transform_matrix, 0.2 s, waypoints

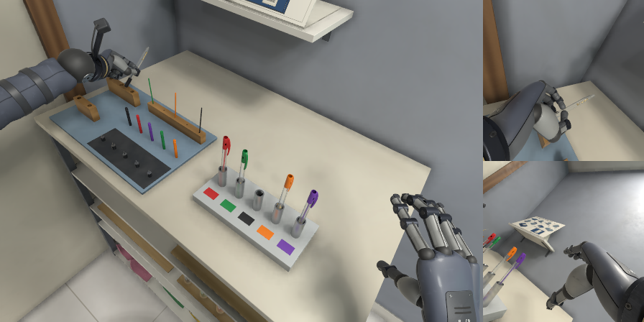R 540 -252 181, 67 60 -43, 32 29 90, 96, tips 15 -12 123, 21 106 124, 4 106 125, -13 107 122, -28 104 102. L 656 501 101, 78 -21 -59, -25 -97 2, 0, tips 18 -36 106, 19 -53 108, 7 -44 64, -10 -42 57, -22 -42 52. Base. Camera 214 -182 553, 58 38 -72, 61 -79 8
right matrix: -0.668 0.318 0.673 0.540 0.744 0.286 0.604 -0.252 -0.001 0.904 -0.428 0.181; gripper: 0.096; thumb: 0.015 -0.012 0.123; index: 0.021 0.106 0.124; middle: 0.004 0.106 0.125; ring: -0.013 0.107 0.122; little: -0.028 0.104 0.102
left matrix: 0.579 -0.250 0.776 0.656 -0.136 -0.968 -0.210 0.501 0.804 0.016 -0.595 0.101; gripper: 0.000; thumb: 0.018 -0.036 0.106; index: 0.019 -0.053 0.108; middle: 0.007 -0.044 0.064; ring: -0.010 -0.042 0.057; little: -0.022 -0.042 0.052
base: 0.000 0.000 0.000

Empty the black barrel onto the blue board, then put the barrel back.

right matrix: -0.668 0.319 0.672 0.541 0.744 0.286 0.604 -0.253 0.000 0.904 -0.428 0.180
left matrix: 0.271 -0.257 0.928 0.641 -0.049 -0.966 -0.253 0.504 0.961 0.023 -0.275 0.111; thumb: 0.019 -0.039 0.105; index: 0.020 -0.050 0.106; ring: -0.011 -0.042 0.057; little: -0.021 -0.042 0.052
